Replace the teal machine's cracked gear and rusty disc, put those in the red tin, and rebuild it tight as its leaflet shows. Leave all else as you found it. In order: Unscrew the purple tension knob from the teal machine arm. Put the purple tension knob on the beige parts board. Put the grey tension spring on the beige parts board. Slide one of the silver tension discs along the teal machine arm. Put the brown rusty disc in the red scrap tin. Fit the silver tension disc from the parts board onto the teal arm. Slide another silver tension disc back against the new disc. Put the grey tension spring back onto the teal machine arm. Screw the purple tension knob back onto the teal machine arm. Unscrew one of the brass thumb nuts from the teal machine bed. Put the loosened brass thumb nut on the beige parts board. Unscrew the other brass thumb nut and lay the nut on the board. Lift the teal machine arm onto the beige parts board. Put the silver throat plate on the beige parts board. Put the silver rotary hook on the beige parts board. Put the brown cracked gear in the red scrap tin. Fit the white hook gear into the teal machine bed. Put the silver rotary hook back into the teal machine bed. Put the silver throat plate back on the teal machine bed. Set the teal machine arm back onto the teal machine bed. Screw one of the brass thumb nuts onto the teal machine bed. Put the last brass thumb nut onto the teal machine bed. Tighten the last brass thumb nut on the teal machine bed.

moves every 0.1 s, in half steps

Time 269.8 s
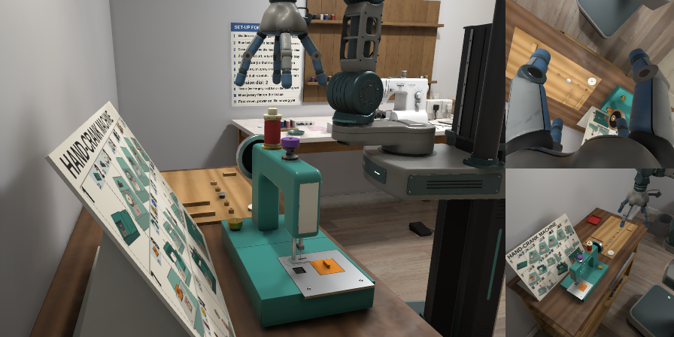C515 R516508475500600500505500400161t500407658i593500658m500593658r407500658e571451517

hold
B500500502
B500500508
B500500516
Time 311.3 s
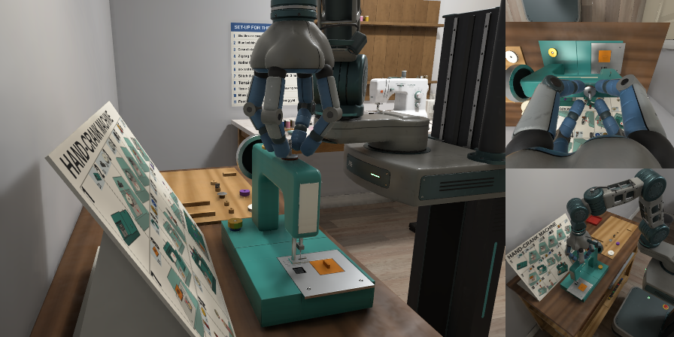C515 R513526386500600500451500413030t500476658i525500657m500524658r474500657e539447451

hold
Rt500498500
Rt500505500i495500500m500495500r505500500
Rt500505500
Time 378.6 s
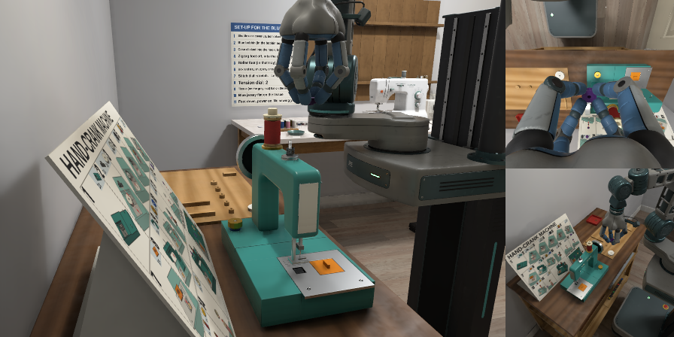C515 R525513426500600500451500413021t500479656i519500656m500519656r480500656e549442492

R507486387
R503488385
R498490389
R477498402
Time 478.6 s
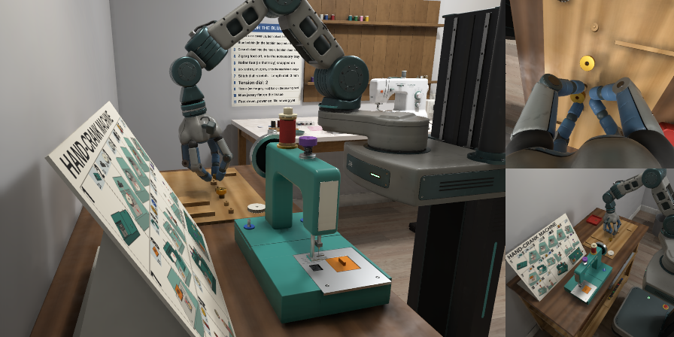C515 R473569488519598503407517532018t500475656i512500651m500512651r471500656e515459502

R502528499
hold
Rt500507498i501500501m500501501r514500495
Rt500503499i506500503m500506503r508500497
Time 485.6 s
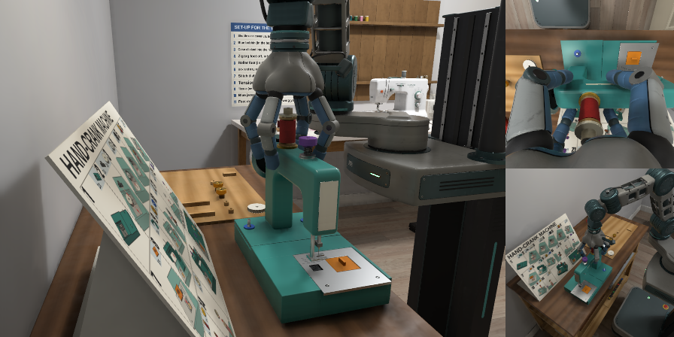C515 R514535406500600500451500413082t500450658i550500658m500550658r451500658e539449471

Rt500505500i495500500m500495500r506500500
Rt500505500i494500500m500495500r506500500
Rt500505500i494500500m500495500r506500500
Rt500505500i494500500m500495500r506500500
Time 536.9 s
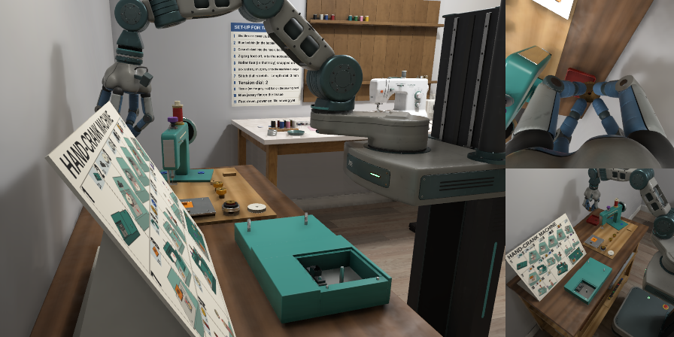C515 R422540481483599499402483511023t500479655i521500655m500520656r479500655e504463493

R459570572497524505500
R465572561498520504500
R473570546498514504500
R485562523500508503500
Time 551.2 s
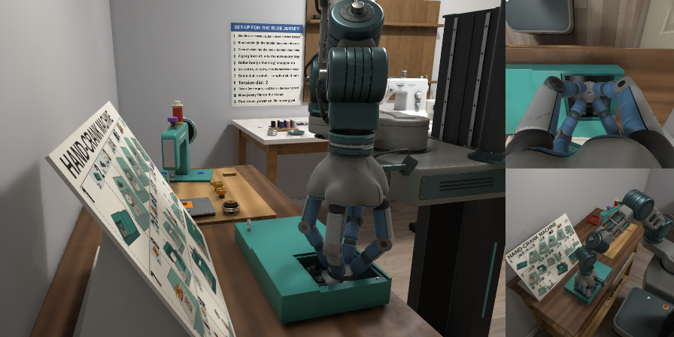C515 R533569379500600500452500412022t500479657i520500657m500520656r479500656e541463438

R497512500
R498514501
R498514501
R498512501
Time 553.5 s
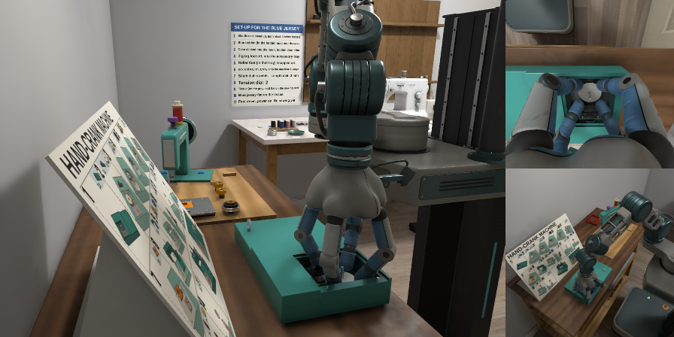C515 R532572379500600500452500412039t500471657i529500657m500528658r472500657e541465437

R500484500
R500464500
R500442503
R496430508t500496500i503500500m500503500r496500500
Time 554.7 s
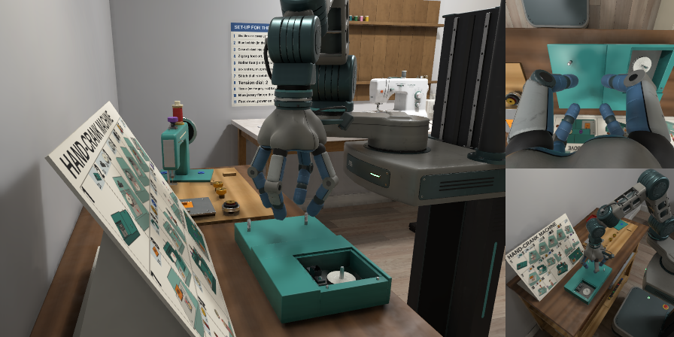C515 R514556408500600499452499412060t500461657i539500658m500539658r461500657e536451465

R443500593
R443500593
R443500593
R441500592
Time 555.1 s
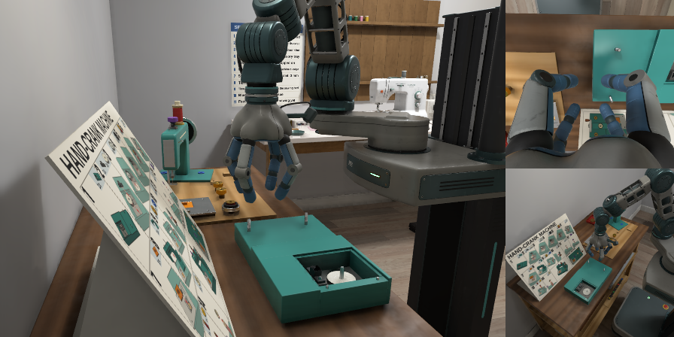C515 R502556428500600499452499412060t500461657i539500658m500539658r461500657e534449478

R441500592e492504556
R444500592e493506553
R452508580e490502537
R463518558
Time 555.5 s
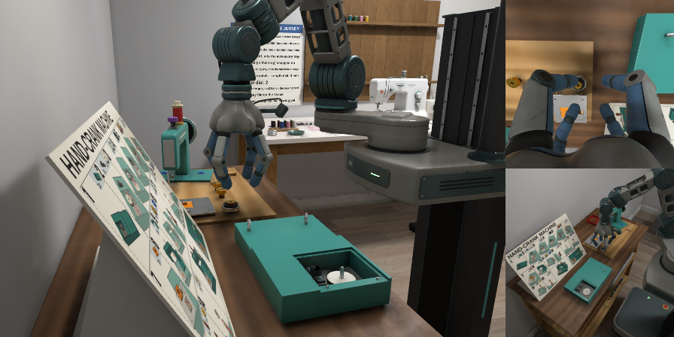C515 R491556447500600499452499412060t500461657i539500658m500539658r461500657e533449488

R477532532
R492538515
R500528503
R500512500
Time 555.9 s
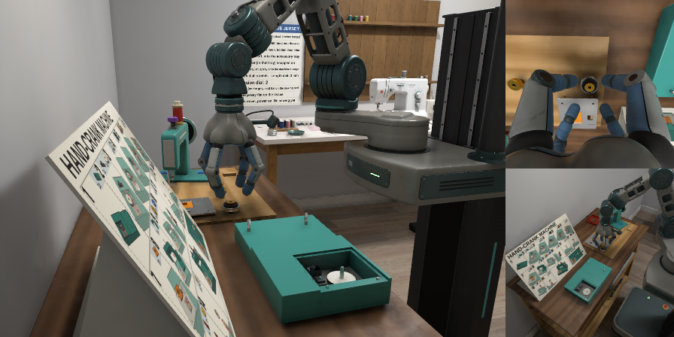C515 R488563452500600500452500412060t500461657i539500658m500539658r461500657e529451488

R500502500
hold
Rt500504500i496500500m500496500r504500500
R500512500t500503499i495500499m500495499r504500499
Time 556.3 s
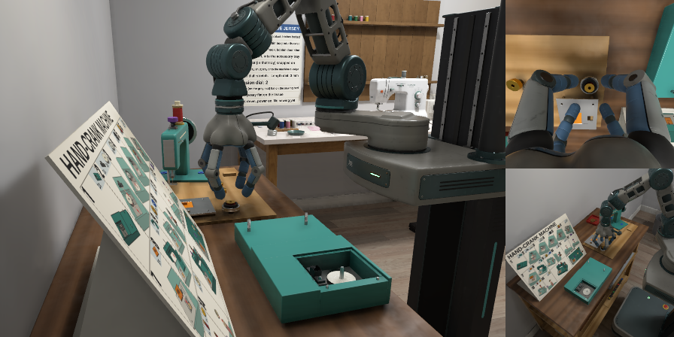C515 R488564452500600500452500412057t500462657i538500658m500538658r462500657e529451488

R500526503t500502500i497500500m500497500r502500500
R498534501t500503500i495500499m500495499r505500499
R500530500t500501500i499500500m500499500r501500500
R500526500t500503499i495500499m500494499r505500499
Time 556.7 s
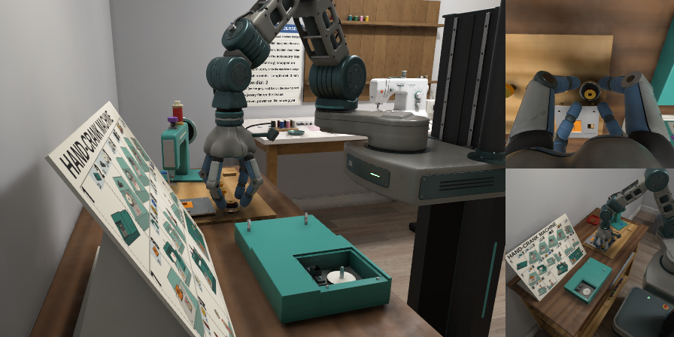C515 R488570452500600500452500412050t500465657i534500657m500534657r466500657e526454486

R500524500t500501500i501500500m500501500r500500501
R500518500
Ri502500501m500502501
Rr499500500
Rt500503500i498500500m500497500r504500499
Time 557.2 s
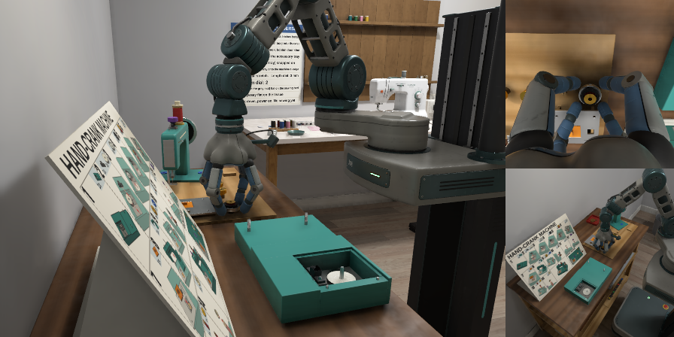C515 R488573452500600500452500412050t500466657i535500657m500534658r466500658e525455484

Rt500511500i488500500m500488500r512500500
Rt500511500i488500500m500488500
Rt500502499i496500499m500496499r503500499
Rt500504497i492500495m500491495r508500495
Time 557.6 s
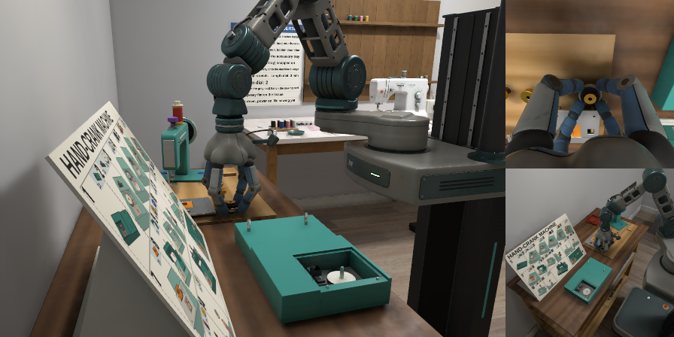C515 R488573452500600500452500412037t500473658i528500659m500528659r473500658e525455484

Rt500509495i485500492m500484492r515500492
Rt500511495i483500492m500482491r517500492
Rt500510496m500484493r515500493
hold
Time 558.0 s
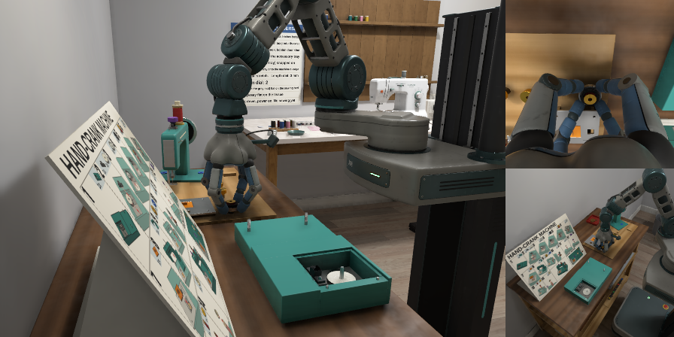C515 R488573452500600500452500412035t500473656i528500657m500527657r474500656e525455484

hold
R500488500
R500474500
R500454500
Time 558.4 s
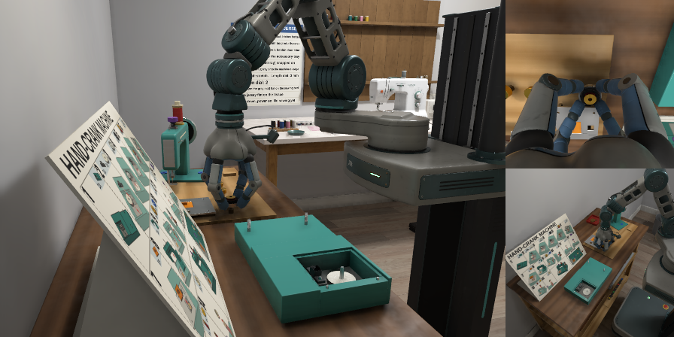C515 R488570452500600500452500412035t500473656i528500657m500527657r474500656e526454485

R502438499
R507434489
R516442473
R531464447
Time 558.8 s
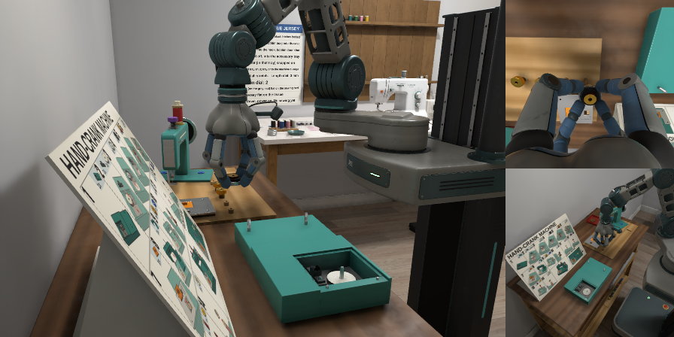C515 R489558449499600500452499412035t500473656i528500657m500527657r474500656e532449489

R546484424
R554496412
R557500410
R557500410
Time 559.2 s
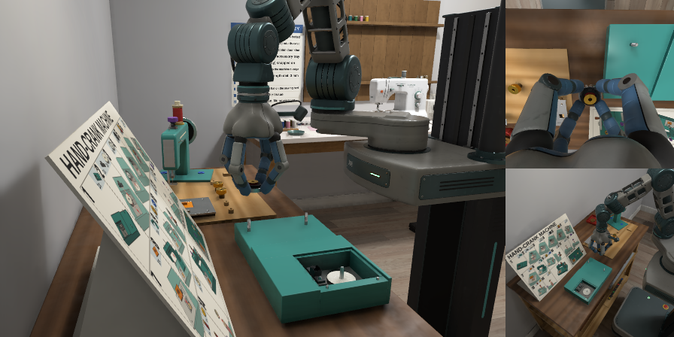C515 R501556430500600500452500412035t500473656i528500657m500527657r474500656e534449480

R559500408e510512450
R557500407
R557500410
R556500408
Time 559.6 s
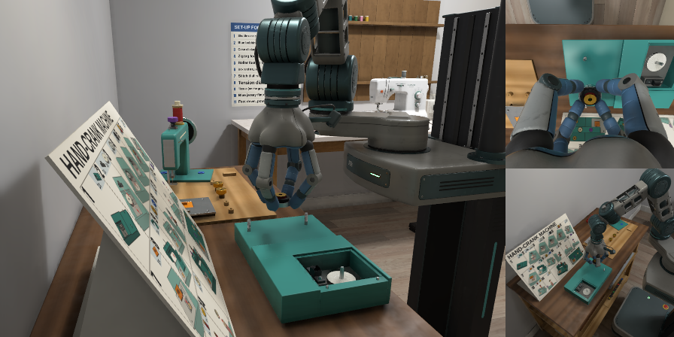C515 R512556412500600500452500413035t500473656i527500656m500527657r474500656e536451468

R556500408
R557500410
R557500410
R557500410
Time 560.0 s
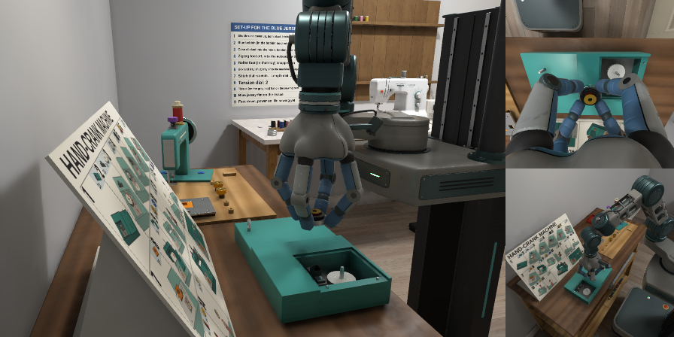C515 R525556390500600500452500412035t500473656i527500656m500527657r474500656e539454453

R554504415
R538522439
R522540463
R507546486
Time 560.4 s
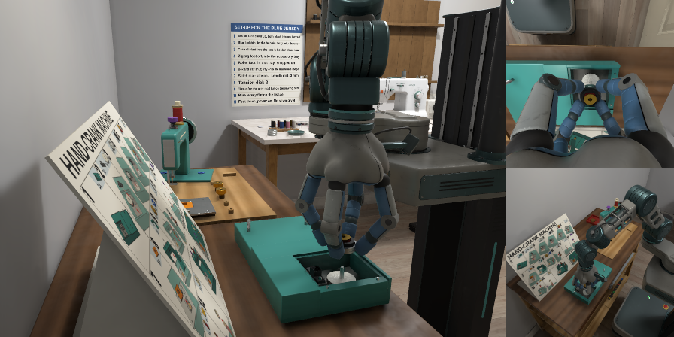C515 R532560379500600501452500412034t500473656i527500656m500527657r474500656e541459441

R503542497
R501526502
hold
hold
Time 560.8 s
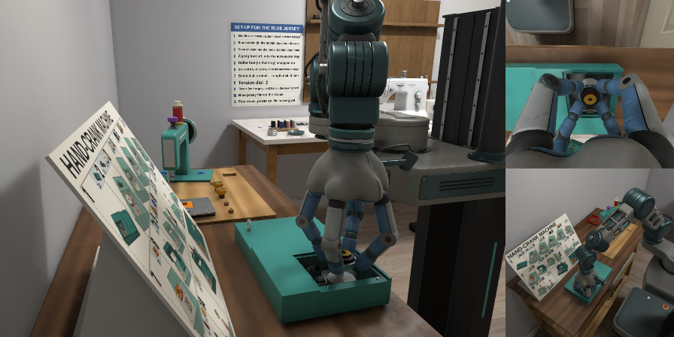C515 R532566379500600500452500412034t500473656i527500656m500527657r474500656e541461438

Ri484499493m501484492r514499494
R500500500
R500504500
R500510500
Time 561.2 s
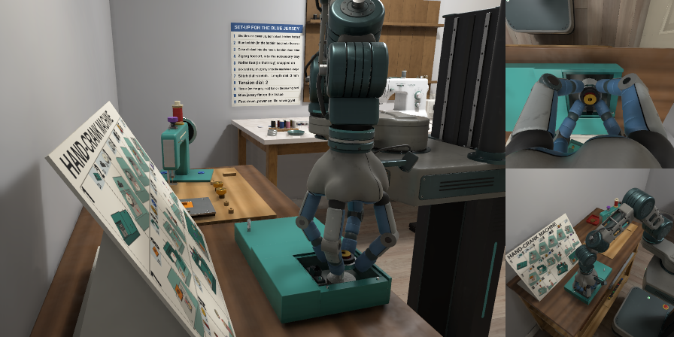C515 R532567379500600500452500412034t500473656i527500656m500526656r474500656e541461438

R500512500
R500512500
R500510500e499512498
R500510500
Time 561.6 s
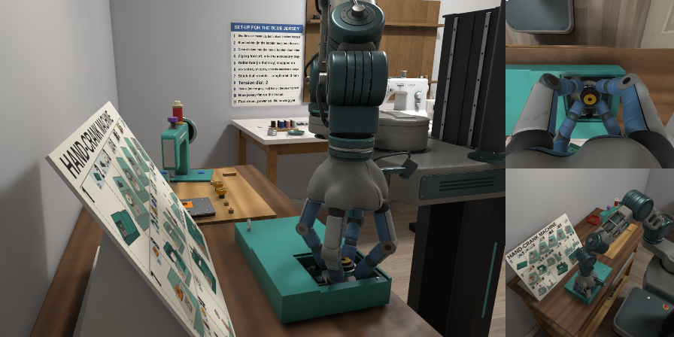C515 R532569379500600500452500412034t500473656i527500656m500526656r474500656e541463437

R500510500i484499493m501484493r514499494
R500512500i484499493m501484493r514499494
R500512500i484499493m501484493r514499494
R500510500i484499493m501484493r514499494
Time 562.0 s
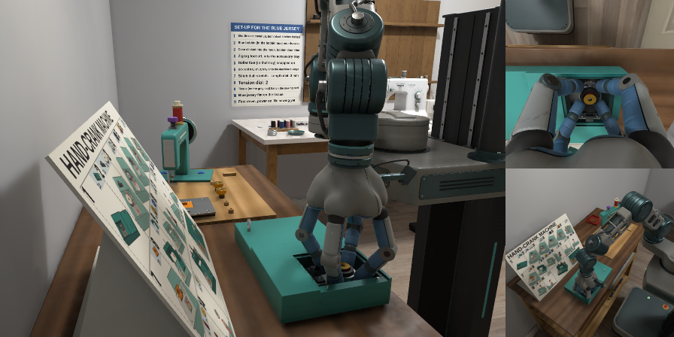C515 R532572379500600500452500412034t500473656i527500656m500526656r474500656e541464437

R500508500i484499493m501484493r514499494
R500504500i484498493m501484493r514498494
Ri484498493m501484493r514498494
Ri484498493m501484493r514498494
Ri484498493m501484493r514498494
Rt500505498i492499497m500492497r507499497
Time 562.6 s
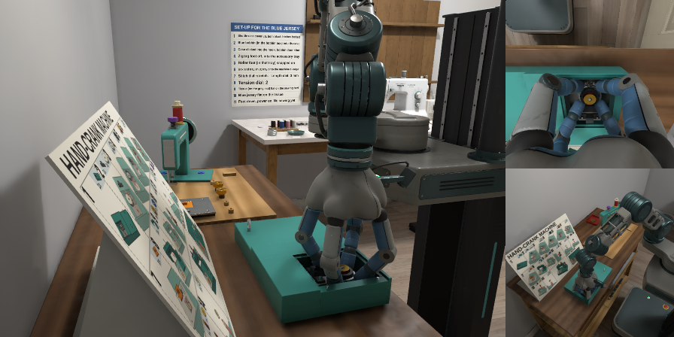C515 R532573379500600500452500413034t500473656i527500656m500526656r474500656e541465436

Rt500499500i499500500m500499500r499500500
Rt500498500i502500500m500502500r498500500
Rt500497500i503500500m500503500r498500500
hold
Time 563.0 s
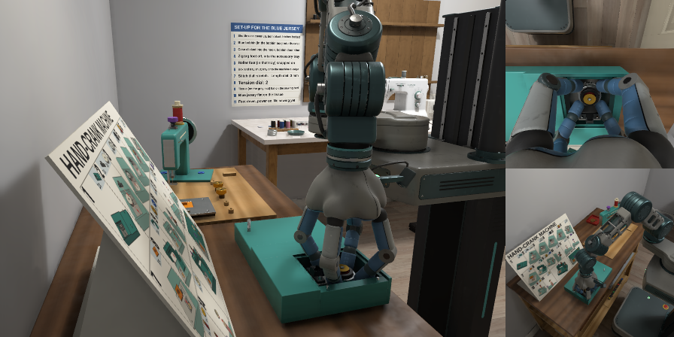C515 R532573379500600500452500413039t500471656i529500656m500529657r472500656e540465436

Rr499500500
Ri502500500
hold
R503490500i503500501
R503470500t500498501i503500501
R500446503r499500500
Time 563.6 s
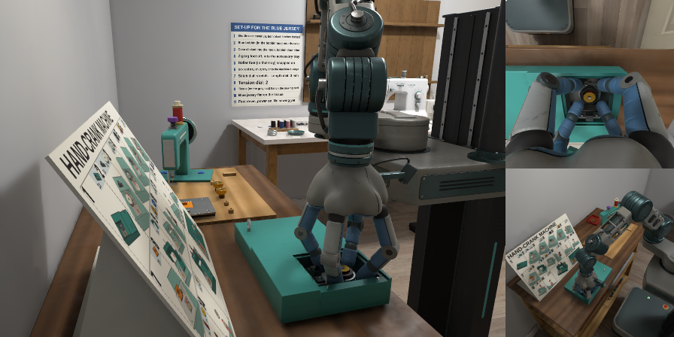C515 R533570378500600500452500412041t500470656i531500657m500530657r471500656e541463437

R497426503m500502500r498500500
R487426516500496500500t500487501i512500501m500514501r486500501
R471446537500490500500t500475501i524500501m500526501r474500501
R452470561502484499500t500467501i533500501m500533501r466500501
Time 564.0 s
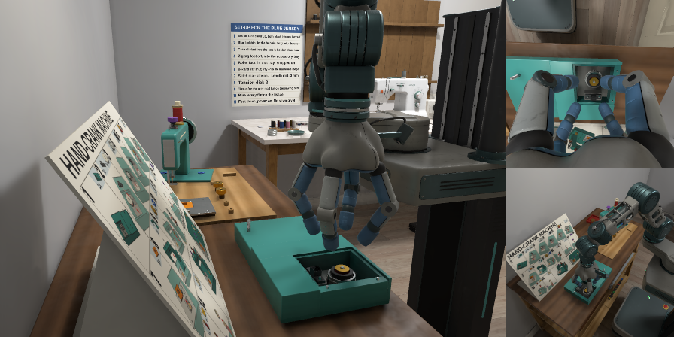C515 R530556382500600499455499411065t500458658i541500658m500541658r460500657e541457446

R438486579502478499500t500476500
R430494588500476500500m500515499
R430498591500476500500t500496499i506500499
R430498591501476502500
